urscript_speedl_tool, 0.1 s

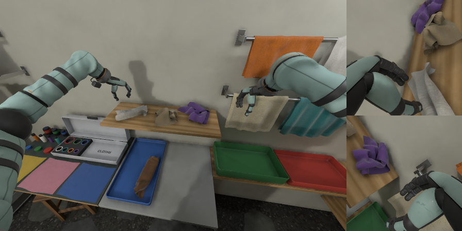R 276 272 415, 0 100 0, -8 0 100, 44, tips 13 11 105, 17 68 105, 4 67 105. L -250 292 554, -6 99 10, -78 1 -62, 41, tips 13 -12 105, 17 -67 105, 4 -66 105. Base. Head 9 36. Camera 770, 0 59 81, 100 0 0

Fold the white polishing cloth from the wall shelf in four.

speedl(in_tool([-0.002, 0.004, 0.002, 0.00, 0.00, 0.00]), a=5) # right
rq_move(114) # right
set_thumb([0.000, 0.000, 0.000]) # right
set_index([0.000, 0.000, 0.000]) # right
set_middle([0.000, 0.000, 0.000]) # right
speedl(in_tool([0.042, -0.106, 0.049, 0.04, -0.18, 0.58]), a=5) # left
rq_move(124) # left
set_thumb([0.000, 0.000, 0.000]) # left
set_index([0.000, 0.000, 0.000]) # left
set_middle([0.000, 0.000, 0.000]) # left
set_base([0.000, 0.000, 0.00])
set_head([0.00, 0.00])
